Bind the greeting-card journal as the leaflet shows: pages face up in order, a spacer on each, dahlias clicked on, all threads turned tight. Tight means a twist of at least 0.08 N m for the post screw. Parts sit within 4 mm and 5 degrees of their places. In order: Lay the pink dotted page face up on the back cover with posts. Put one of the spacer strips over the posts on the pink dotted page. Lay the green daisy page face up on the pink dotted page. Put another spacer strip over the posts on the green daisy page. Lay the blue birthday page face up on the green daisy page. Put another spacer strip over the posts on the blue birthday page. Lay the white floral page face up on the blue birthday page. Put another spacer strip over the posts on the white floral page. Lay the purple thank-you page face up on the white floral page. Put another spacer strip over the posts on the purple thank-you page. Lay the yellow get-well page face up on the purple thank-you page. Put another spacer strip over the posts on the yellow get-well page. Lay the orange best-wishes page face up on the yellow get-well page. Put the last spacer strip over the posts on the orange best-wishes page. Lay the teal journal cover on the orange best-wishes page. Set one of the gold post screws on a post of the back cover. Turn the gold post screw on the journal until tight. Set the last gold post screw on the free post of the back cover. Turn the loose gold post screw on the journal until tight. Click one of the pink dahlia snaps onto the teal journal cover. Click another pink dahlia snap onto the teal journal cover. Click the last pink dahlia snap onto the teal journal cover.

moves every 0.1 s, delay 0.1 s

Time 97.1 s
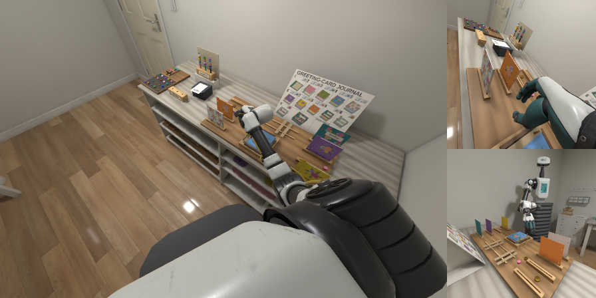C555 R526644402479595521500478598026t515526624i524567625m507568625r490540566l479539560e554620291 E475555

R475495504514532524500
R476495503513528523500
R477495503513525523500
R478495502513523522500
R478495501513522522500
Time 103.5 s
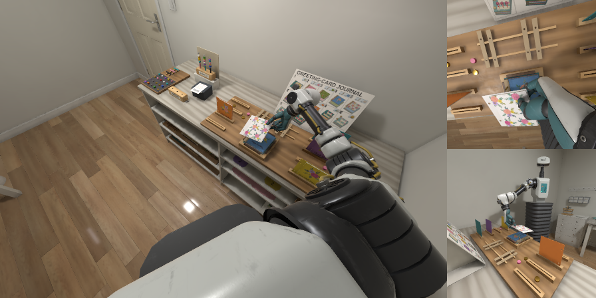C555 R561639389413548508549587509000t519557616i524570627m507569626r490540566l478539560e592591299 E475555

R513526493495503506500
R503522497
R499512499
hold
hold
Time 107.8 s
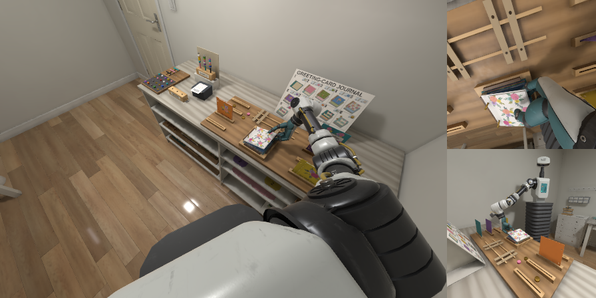C555 R568654384412547507546588487023t515532623i524570627m507569626r490540566l478539560e584596304 E475555

R510499472
R509494474
R508487477
R505476483t500499500
R503471488t500498501
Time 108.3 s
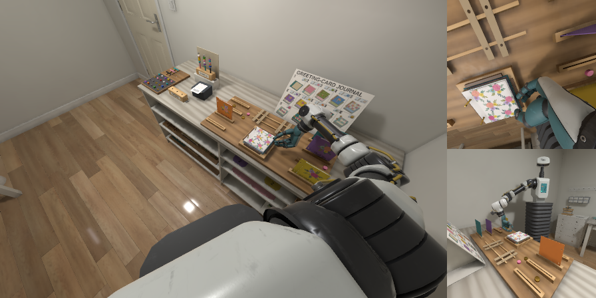C555 R572652372412547507545588487023t515532623i524570627m507569626r490540566l478539560e599588292 E475555

R501478494
R500489497t499498501
R499497499
hold
hold
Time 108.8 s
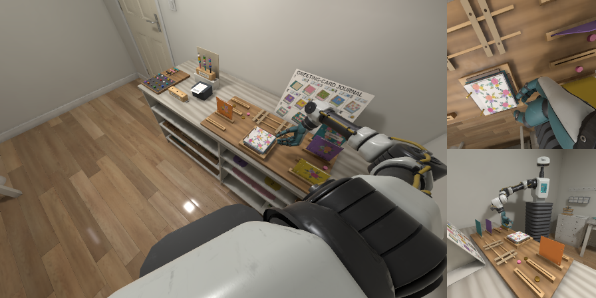C555 R573645370412546507545588487026t514529624i524570627m507569626r490540566l478539560e607576290 E475555

hold
R498498502506493500500t501498500i500497499m500498499
R498498506512485499500
R498498511519476498500t501498500
R497498514523470497500
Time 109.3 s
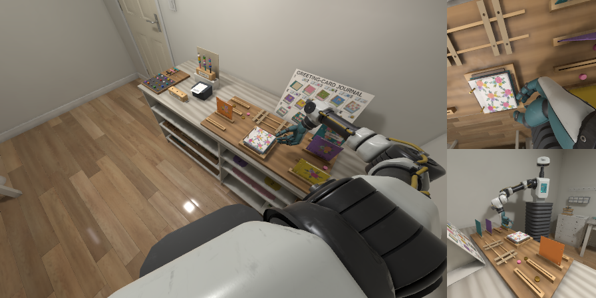C555 R572645372412547500547588501025t515528624i524568626m507568625r490540566l478539560e606578291 E475555

R496497516526466496500
R495497516528464496500
R495497517529463495500
R495497517529462495500
R494497516528463494500
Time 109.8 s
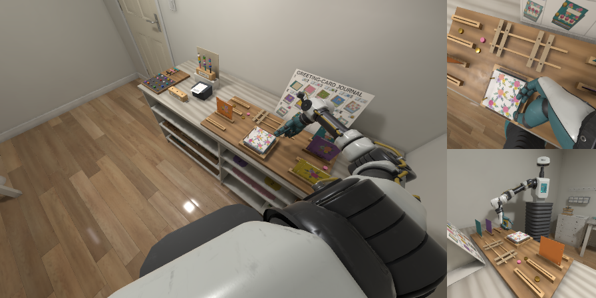C555 R572645379423558474533571562026t515527625i524567626m507567625r490540566l478539560e601585293 E475555

R494497515527464494500
R494497514526466494500
R494497512522471495500
R496498507514482496500
hold
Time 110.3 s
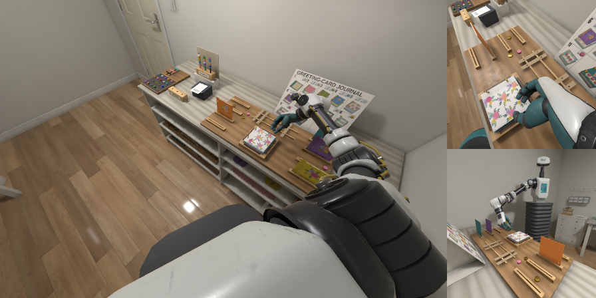C555 R570645385447577465495538592026t515527625i524567626m507567625r490540566l478539560e594590298 E475555

hold
hold
R499498498500500500500
B506496500
R499498499 B516490500
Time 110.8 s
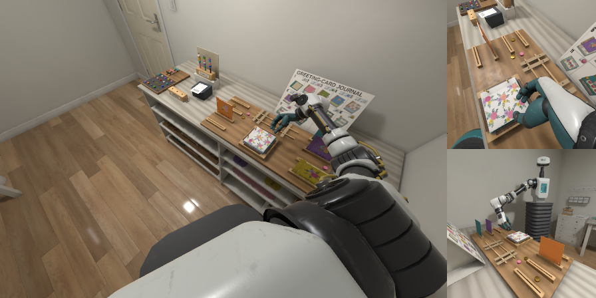C555 R570645386449579466492535593026t515527625i524567626m507567625r490540566l478539560e593590299 E475555

B528483500
B536478500
B542474500
B543474500
B540476499
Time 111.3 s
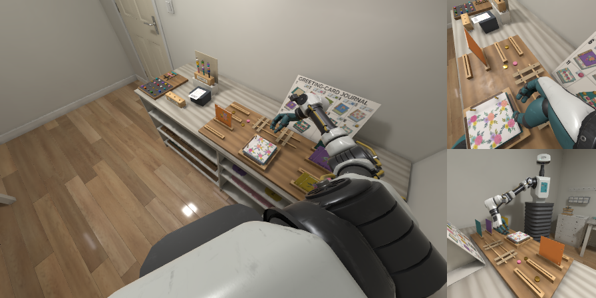C555 R571646386449579466492536593026t515527625i524567626m507567625r490540566l478539560e592591297 E475555

B532480499
B522486500
B511493501
hold
hold
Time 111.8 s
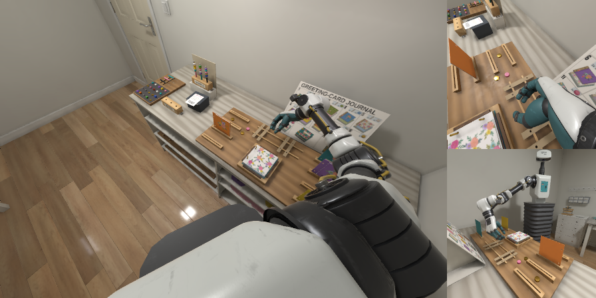C555 R570646384449579465492536593026t515527625i524567626m507567625r490540566l478539560e594590296 E475555

hold
hold
hold
hold
hold
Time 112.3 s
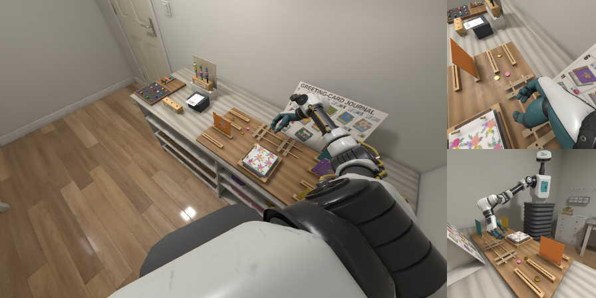C555 R571645386449579466492535593026t515527625i524567626m507567625r490540566l478539560e593590299 E475555

hold
hold
hold
hold
R497501504506493497500
